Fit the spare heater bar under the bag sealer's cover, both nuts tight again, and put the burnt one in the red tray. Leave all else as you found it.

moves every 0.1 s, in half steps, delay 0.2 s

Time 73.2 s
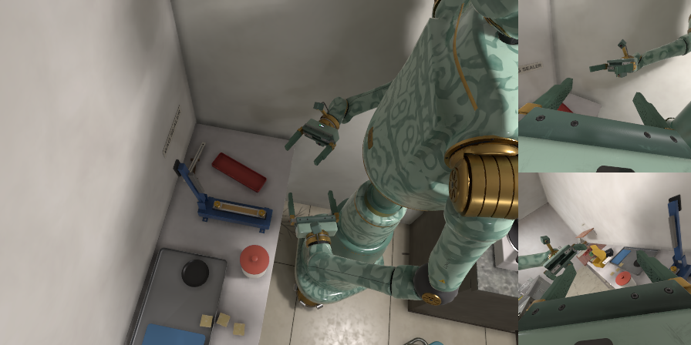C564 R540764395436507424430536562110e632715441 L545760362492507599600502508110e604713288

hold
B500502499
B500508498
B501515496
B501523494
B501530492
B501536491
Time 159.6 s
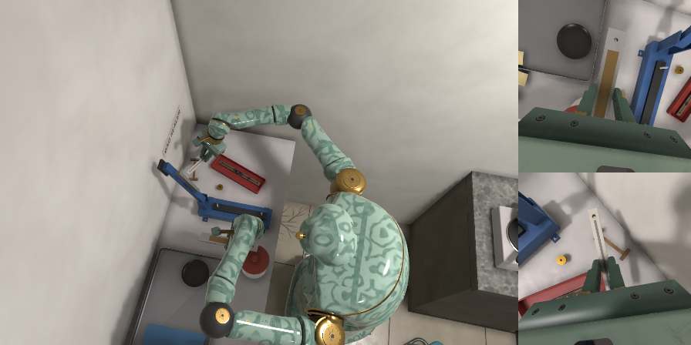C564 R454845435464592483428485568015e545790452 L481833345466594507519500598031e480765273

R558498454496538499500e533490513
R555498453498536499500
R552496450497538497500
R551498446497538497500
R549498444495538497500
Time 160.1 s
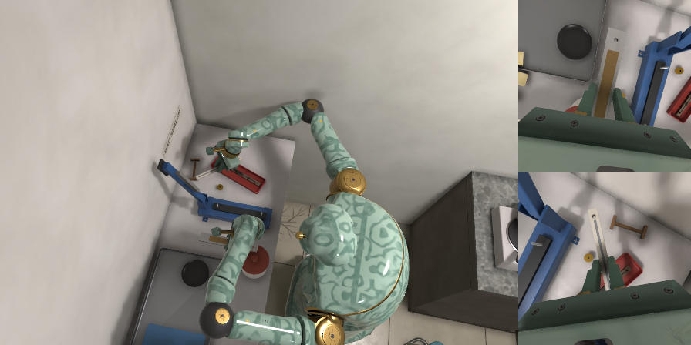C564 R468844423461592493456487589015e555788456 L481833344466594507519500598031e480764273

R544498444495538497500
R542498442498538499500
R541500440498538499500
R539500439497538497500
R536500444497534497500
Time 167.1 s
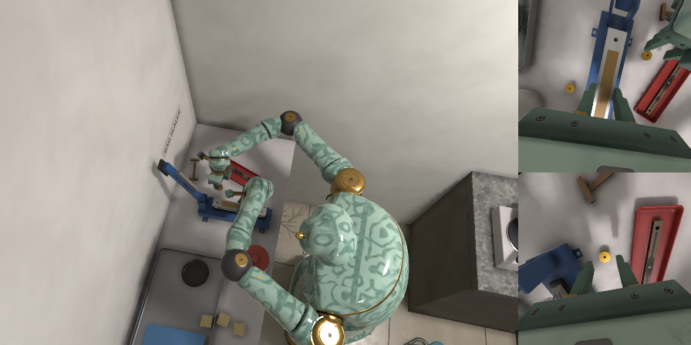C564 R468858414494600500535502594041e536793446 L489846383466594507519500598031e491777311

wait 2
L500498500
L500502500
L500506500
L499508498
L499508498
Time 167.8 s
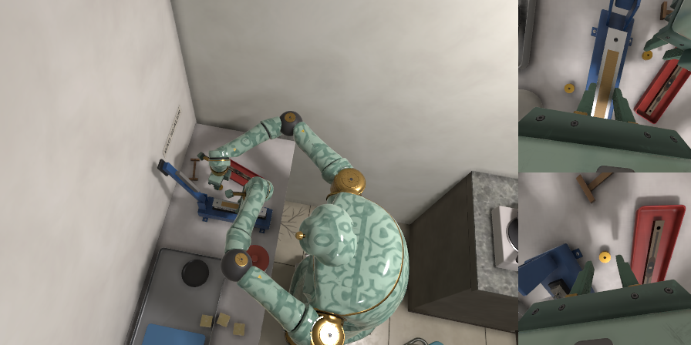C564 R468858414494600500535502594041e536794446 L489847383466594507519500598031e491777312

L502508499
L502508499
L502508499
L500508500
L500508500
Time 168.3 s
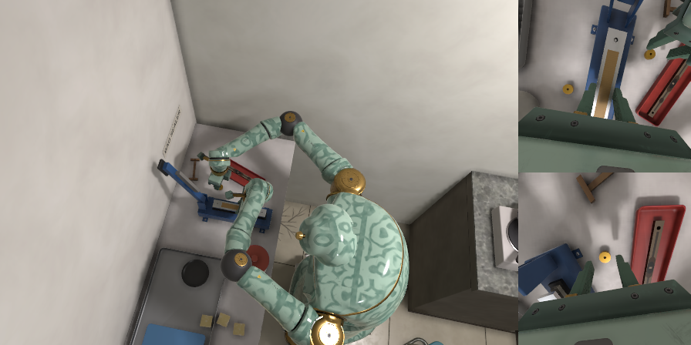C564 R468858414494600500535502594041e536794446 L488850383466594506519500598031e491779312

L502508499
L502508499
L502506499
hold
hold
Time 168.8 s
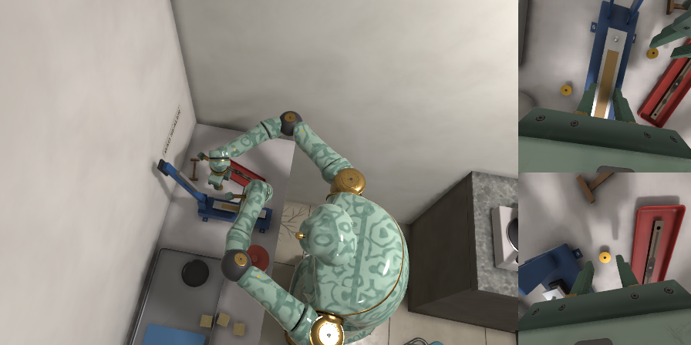C564 R468858414494600500535502594041e536794446 L488853383466594507519500598031e491781312

L500498500
hold
hold
hold
L502498499500500500517
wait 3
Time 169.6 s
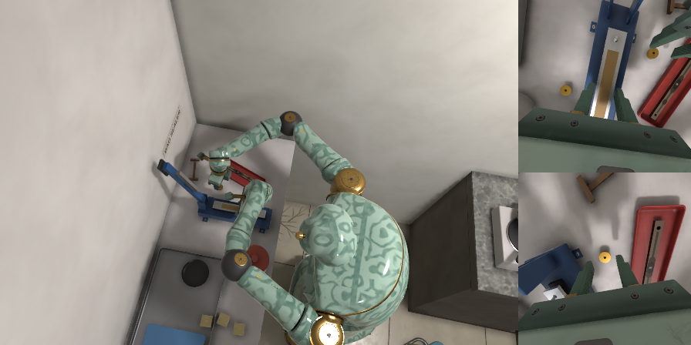C564 R468858414494600500535502594041e536794446 L488853383466594507519500598047e491781312

L501496498
L501478496499502498500
L502464491499504496500
L504466476495514491500
L505480461493524483497
L507496452491528477500
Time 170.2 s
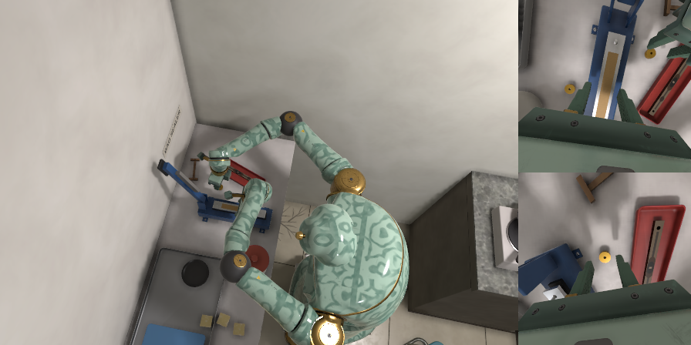C564 R468858414494600500535502594041e536794446 L489848382468594507521500598048e490778311

L507508450491528477500
L509512452490528478500
L509516452490528478500
L507528452490528478500
L504540457491524482497
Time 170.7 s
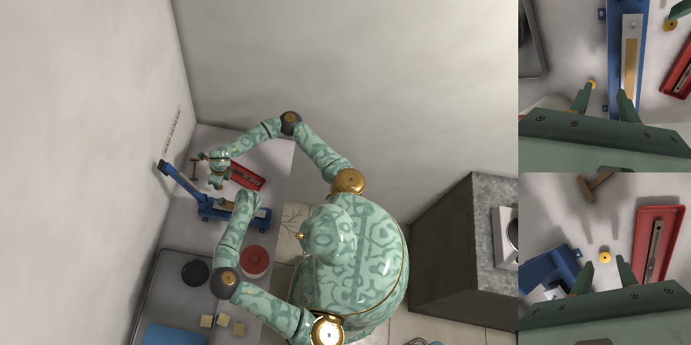C564 R468858414494600500535502594041e536794446 L490848370488599504546501589045e483778299

L503542474495516489497
L503536489498506494500
L503520495
hold
hold
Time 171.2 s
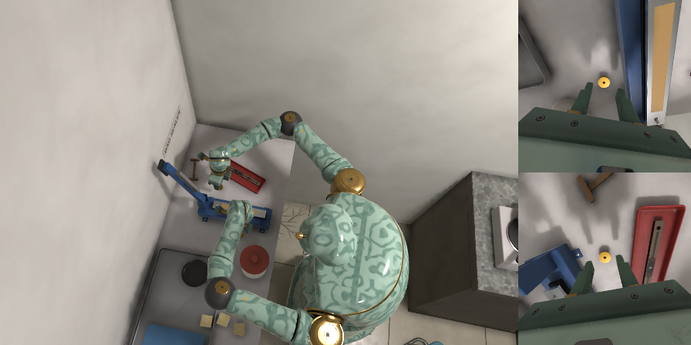C564 R468858414494600500535502594041e536794446 L491858362500600500558500581042e480784293

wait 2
R502512499 L500512500
R503524497 L500526500
R503532497 L500534500
R501530498 L500532500
R502526499 L500528500
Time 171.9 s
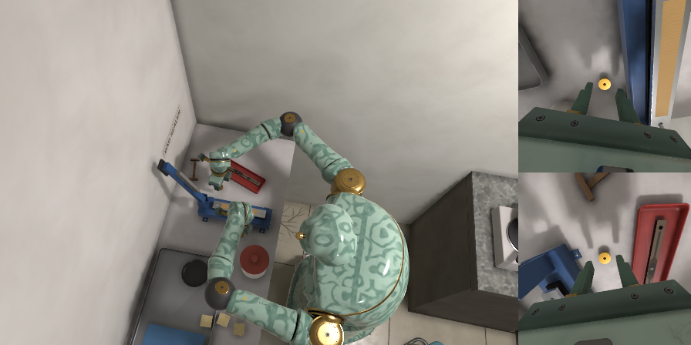C564 R468861414494600500535502594041e536795446 L491861362500600500558500581042e480787293

R502522499 L502522499
R502514499 L502514499
R500506500 L500506500
hold
hold
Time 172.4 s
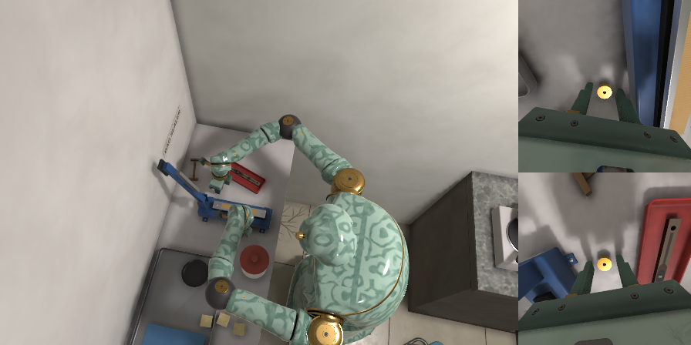C564 R468868414494600500535502594041e535799445 L491868362500600500558500581042e480791294

R502498499500500500460 L502498499500500500460
L502498499500500500460
L502498499500500500460
L502500499500500500490
L502500499500500500490
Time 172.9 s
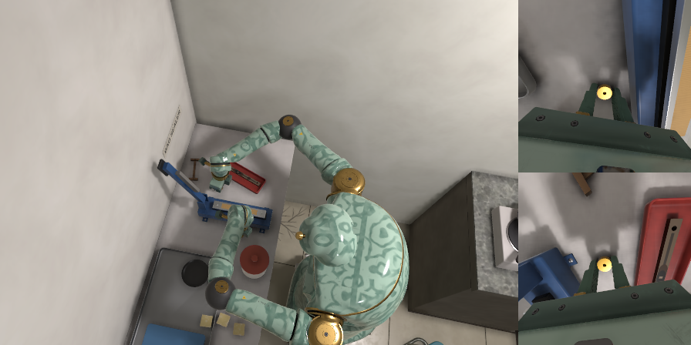C564 R468868414494600500535502594024e535799445 L491868362500600500558500581023e480791294

L500500500500502500490
hold
L500500500500500500500
hold
L502500499
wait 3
R502478499500502500500 L502478499500504500500
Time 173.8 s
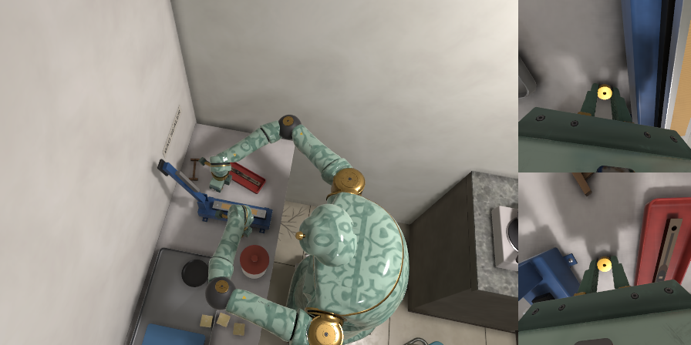C564 R468868414494600500535502594023e535799445 L491868362500600500559500581023e480791294

R501454496500504500500 L504454501500510500500
R501426483500508500500 L513426509500520500500
R501414468500512500500 L524414520500526500500
R500418442500514500500 L546418537500530500500
R502436418500514500500 L564434550500530500500
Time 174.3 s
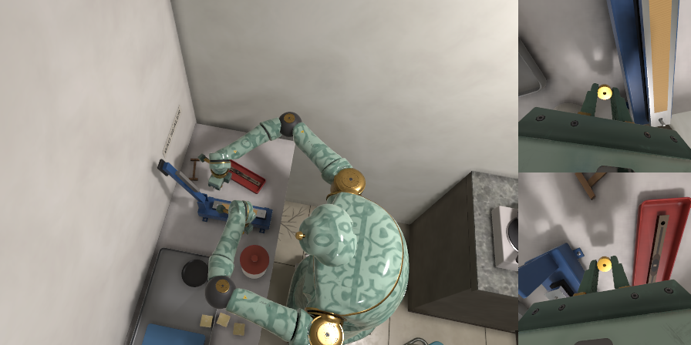C564 R468857412494600500539502592023e535795446 L492857364500600500567500575023e480786294

R500454406500512500500 L573452558500528500500
R499468411500510500500 L570468557500526500500
R500496435500506500500 L551494541500518500500
R500516465500504500500 L527516523500510500500
R501518487 L511518509
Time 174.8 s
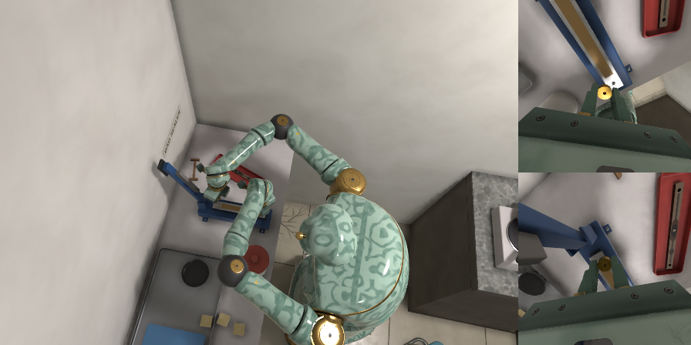C564 R468844391494600502549502587023e527787438 L509844377500600500583500555023e488776307

R501506498
R502498499
hold
R500500500 L500500500
R500506500 L500506500
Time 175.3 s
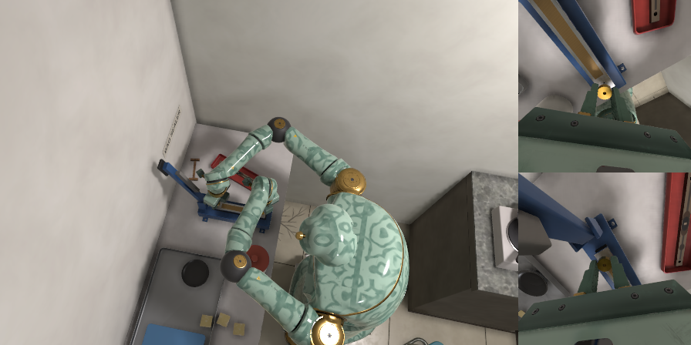C564 R468847388494600502550502587023e525789436 L511846379500600500585500553023e491777311

R501512498 L500512500
R501516498 L500516500
R502516499 L500516500
L500510500
hold
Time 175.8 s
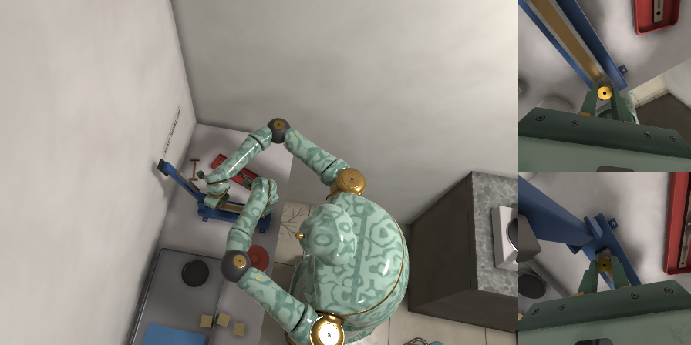C564 R468850388494600502550502587023e524790436 L511849379500600500585500553023e490779311

hold
R502504499498524501500 L500502500500526500500
R502504499494568500500 L500502500500568500500
R502504499492602500500 L499502498500600500500
R502504499490614503500 L499502498500614500500
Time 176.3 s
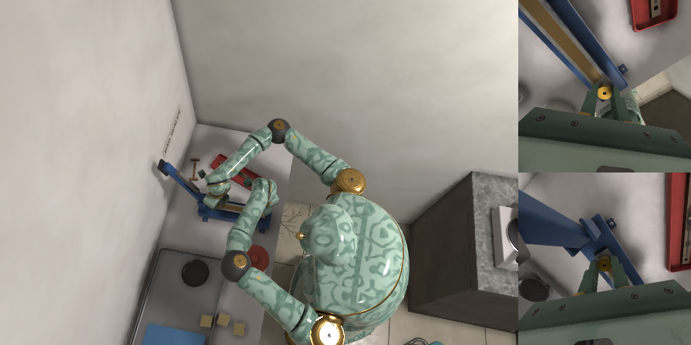C564 R468850388494600502560502580023e524791436 L511850379500600500591500541023e490779311

R500504500490616503500 L499502498500616500500
R500504500488614503500 L501502498500614500500
R500504500491614505500 L501502498500614500500
R500504500491616505500 L501502498500616500500
R500504500493614504500 L501502498500614500500
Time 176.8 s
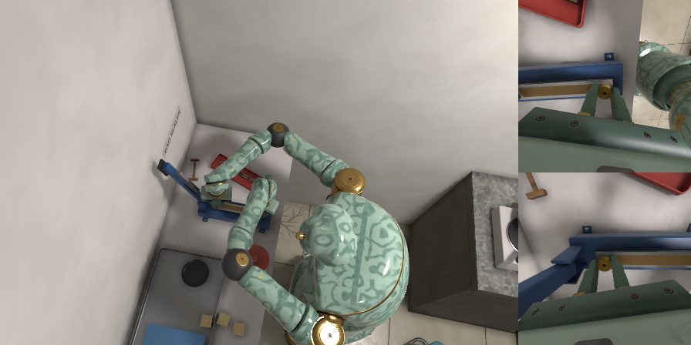C564 R468850388495600502599505490024e524797435 L511850379500600500583500444023e491777312

R501504502493614504500 L501502498500616500500
R501504502492604502500 L501502498500604500500
R501504502494586502500 L501502498500584500500
R501504502498532501510 L501502498500530500510
R500504500504458501509 L501502498500458500509
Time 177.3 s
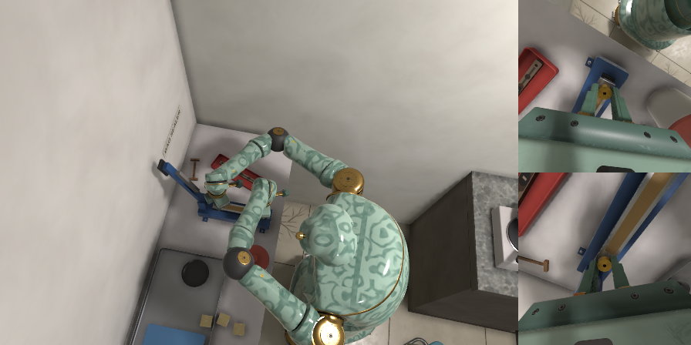C564 R468850388494600501546504411024e525804435 L511850379500600500500500400023e492774312

R500502500506406500500 L500502500500408500500
R502498499508388500500 L500498500500388500500e495512497
R502498499508388498500 L502498499500386500500
R502498499508386498500 L500500500500386500500
R502498499508386498500 L500500500500386500500
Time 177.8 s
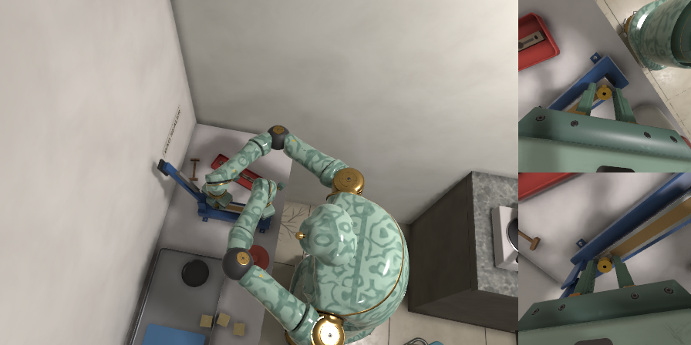C564 R468851388494600502586506450032e525802435 L511850379500600500553500415032e492775312

R502498499508386500500 L500498500501386502500
R500498500508386500500 L502498499501386502500
R500498500508386500500 L502498499500386500500
R500500500506398498500 L502500499500396500500
R502500499506418498500 L499500498500416500500
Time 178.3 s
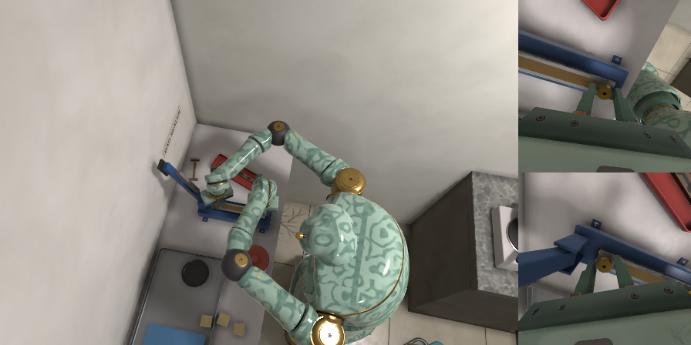C564 R468851388494600502587505549032e525795436 L511850379500600500600500502032e491778312

R502498499502472499467 L502498499500472500468
R502498499496544501500 L502498499500546500500
R502498499494594502500 L500498500500594500500
R502498499492612502500 L500498500500610500500
R502498499490614503500 L500498500500614500500
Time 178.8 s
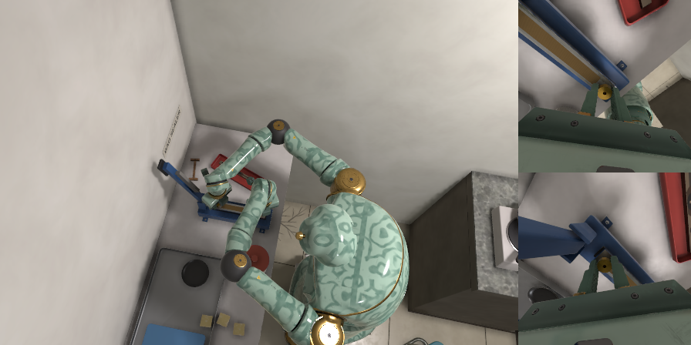C564 R468851388494600502575503567024e524792436 L511850379500600500597500523023e491779311

R502496499490614503500 L502498499502616499500
R500496500491614505500 L502496499502614499500
R500496500491614505500 L502496499500612500500
R500496500493614504500 L502496499501614502500
R500496500493614504500 L502496499500614500500
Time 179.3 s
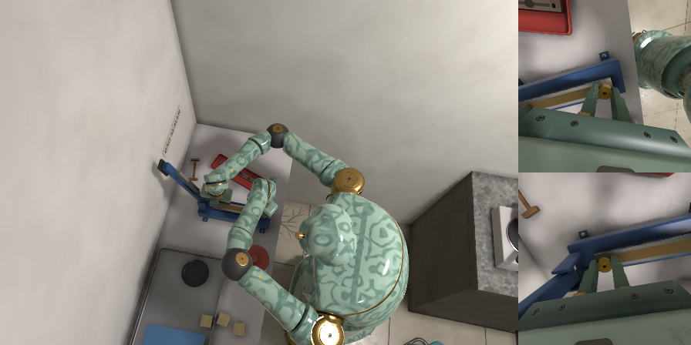C564 R468851388495600501595505469024e524798435 L511850379500600500569500428023e492776312

R500494500495600504500 L502496499500602500500
R500494500495582504500 L504496499500582500500
R500494500499530502510 L504496499500530500510
R500494500502456501509 L504496499500456500500e495510497
R502496499506404500500 L501496498500406500500
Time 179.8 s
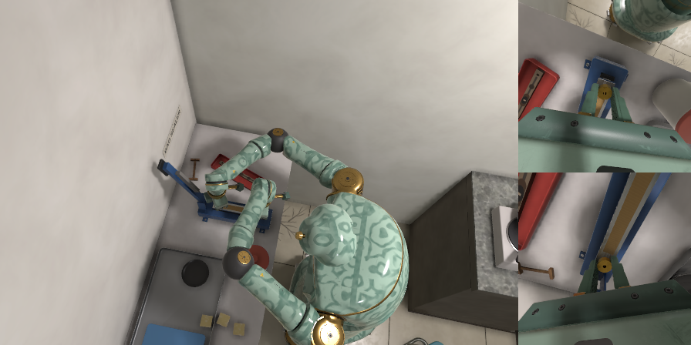C564 R468851388494600501537503407024e525805435 L511850379500600500490500401023e492774312

R502500499508388498500 L499498498500388500500
R502500499508386498500 L500500500500384500500
R502498499508386500500 L502500499500384500500
R502498499508388500500 L502498499500388500500
R500498500508386500500 L502498499500386500500
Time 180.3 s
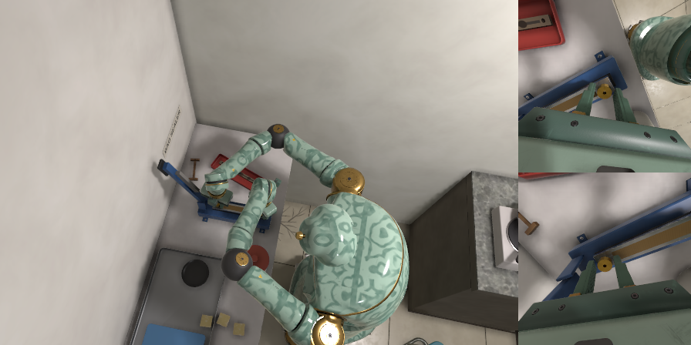C564 R468850388494600501595506469033e525800436 L511850379500600500569500428033e491776312

R500500500508386498500 L502498499500386500500
R502500499508386498500 L500500500500386500500
R502498499506400500500 L500500500500398500500
R502498499506418500500 L502498499501418502500
R502498499502470499467 L502498499501470502467
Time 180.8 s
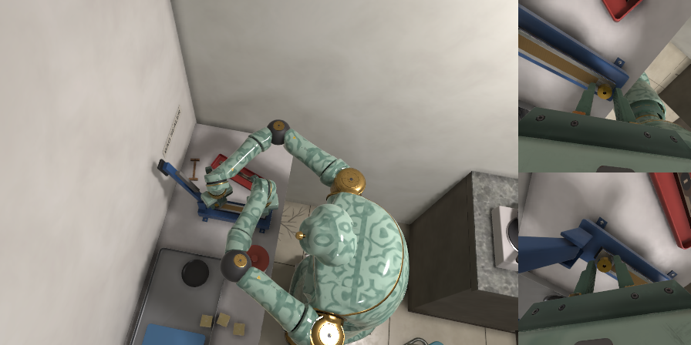C564 R468850388494600501575504566033e524793436 L511850379501600500597499522033e491778311

R499498498496544501500 L502500499500544500500
R500498500494596502500 L500500500500594500500
R500498500492612502500 L500500500500614500500
R500498500490614503500 L500500500500614500500
R500498500491614505500 L502500499500614500500
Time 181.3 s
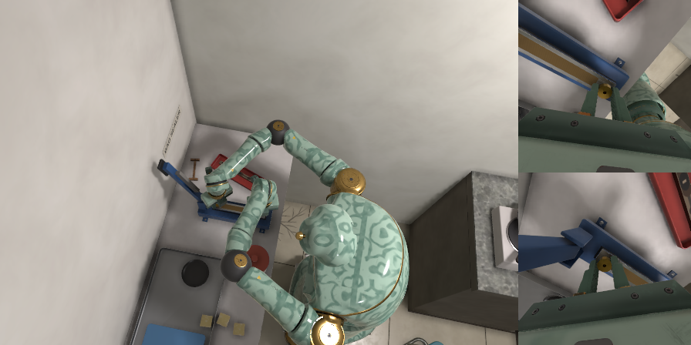C564 R468850388495600503587503550024e524793436 L511850379500600500600500503023e491778311

R500498500491614505500 L502500499500614500500
R500498500491612507500 L502500499500614500500
R500498500493614506500 L502500499500614500500
R500498500493614504500 L502500499500614500500
R500498500492602502500 L504500499500602500500
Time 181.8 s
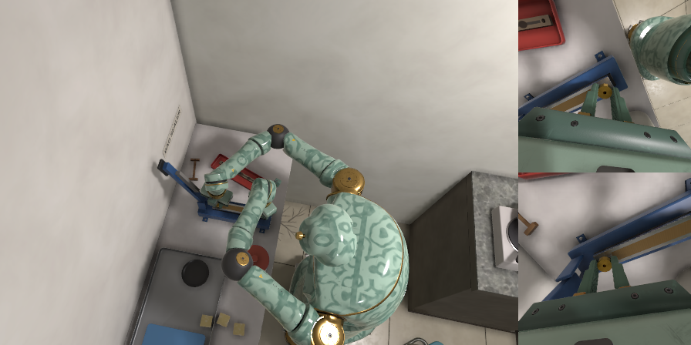C564 R468850388495600501586505450024e524800435 L511850379500600500553500415023e492775312

R500498500494582502500 L504500499500584500500
R500498500498530501510 L504500499500530500510
R500498500504456501509 L504500499500456500500
R502498499506404500500 L500498500500406500500e495510497
R502500499508388498500 L500498500500388500500
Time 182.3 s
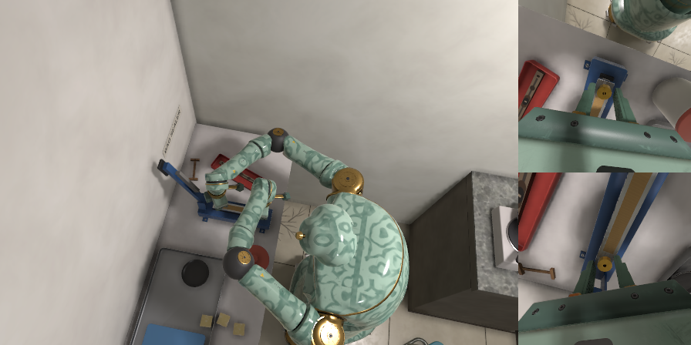C564 R468850388494600501542504410034e525805435 L511850379500600500496500400033e492774312

R502500499508386498500 L500498500500386500500
R502498499508386498500 L501498498501386502500
R502498499508386500500 L502498499501386502500
R502498499508388500500 L502500499500386500500
R502498499508386498500 L500500500500386500500
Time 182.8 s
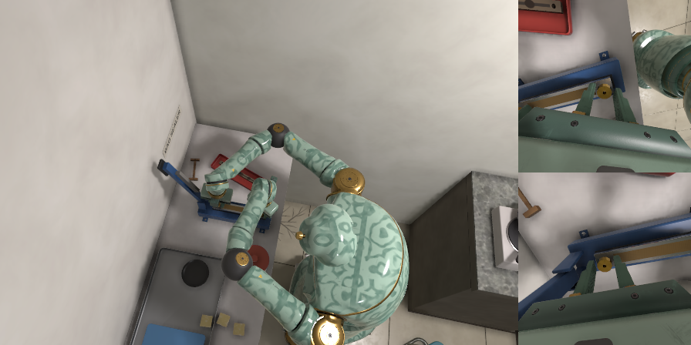C564 R468850388494600501599506489033e525798436 L511850379500600500582500443033e492776312

R500498500508388498500 L500498500500386500500
R500498500506400500500 L500498500500398500500
R500498500504418501500 L502500499500418500500e495514497
R502500499504446499500 L502500499500446500500
R502498499502474499500 L500498500500474500500
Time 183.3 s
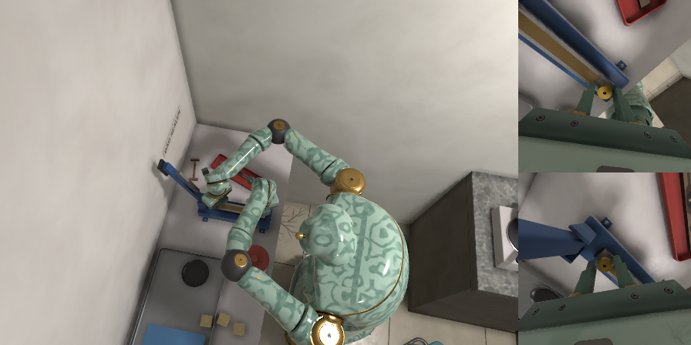C564 R468850388494600501564503577033e525792436 L511850379500600500593500537033e491778312

hold
hold
hold
R499500498498526501467 L502500499501526502467
R499500498496570501500 L502500499501570502500
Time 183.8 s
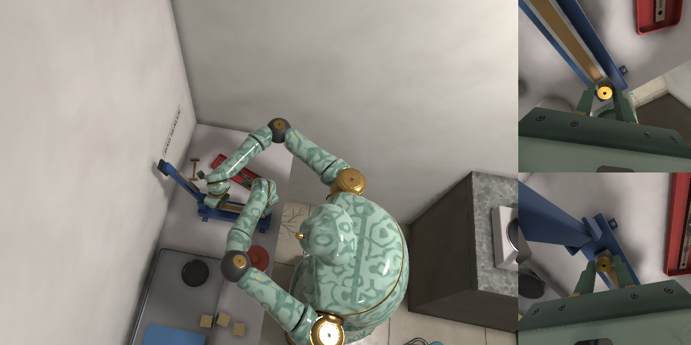C564 R468850388494600501549502587033e525791436 L511850379501600500585500553033e490779311

R502498499494600502500 L502498499500600500500
R502498499492612502500 L501498498500612500500
R502498499490614503500 L501498498500614500500
R502498499490616503500 L501498498500616500500
R500498500491614505500 L501498498500614500500
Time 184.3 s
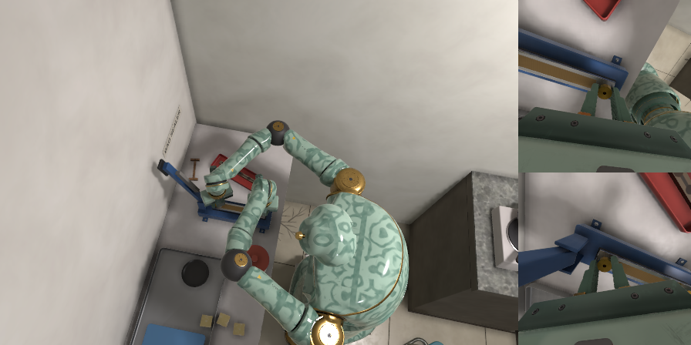C564 R468850388495600502595504530023e524794436 L511850379500600500598500482023e491777312

R500498500493614504500 L501498498500614500500
R500498500493612504500 L501498498500614500500
R500498500493612504500 L501498498500612500500
R500498500494602502500 L501498498500602500500
R500498500494582502500 L501498498500582500500
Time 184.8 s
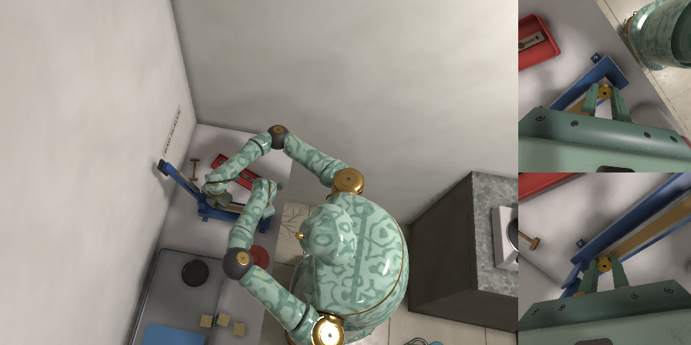C564 R468850388494600501574505433023e525801435 L511850379500600500534500406023e492775312

R500498500499530502510 L501498498500530500510
R500498500504456501500 L501498498500456500500
R500498500508404498500 L502498499500404500500
R502498499508388498500 L500500500500388500500
R502500499506386500500 L500500500500386500500e496512499
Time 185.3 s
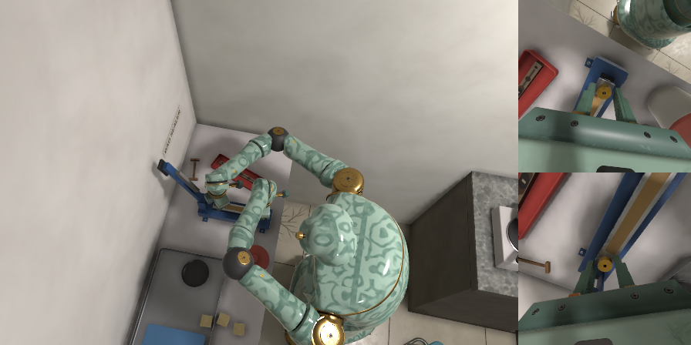C564 R468850388494600502558505419033e525804435 L511850379500600500513500401033e492774312

R502500499508386500500 L502498499500386500500
R502498499508388498500 L502498499500386500500
R499496498508388498500 L500500500500386500500
R500498500508386500500 L500500500500386500500
R502500499508386500500 L502498499500386500500
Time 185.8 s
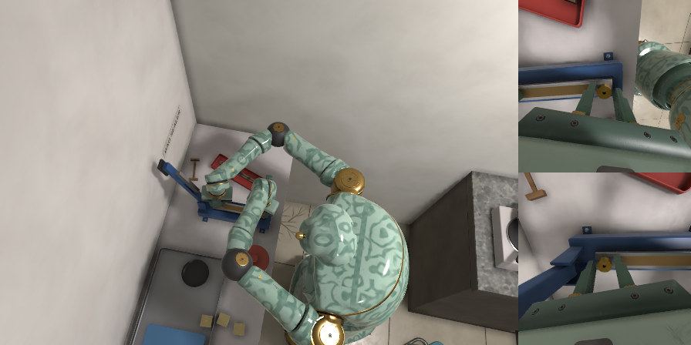C564 R468850388494600501599506510033e525797436 L511850379500600500593500462033e491776312

R502498499506398498500 L502498499500398500500
R499498498506418498500 L502498499501418502500
R500498500502470499467 L501500498500470500467
R502498499496544501500 L502500499500544500500
R502500499494596502500 L500500500500594500500
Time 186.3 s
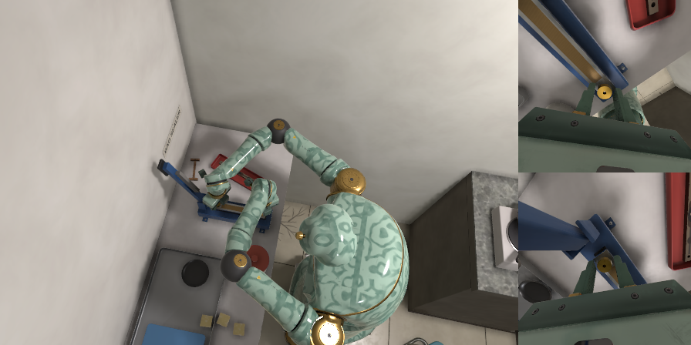C564 R468850388494600502556502583033e524791436 L511850379500600500589500546033e491778311

R502498499492612502500 L500500500500612500500
R502498499490614503500 L500500500501616502500
R501498498490614503500 L502500499501614502500e503496503
R501498498491614505500 L502500499500614500500
R499498498491614505500 L502500499500614500500
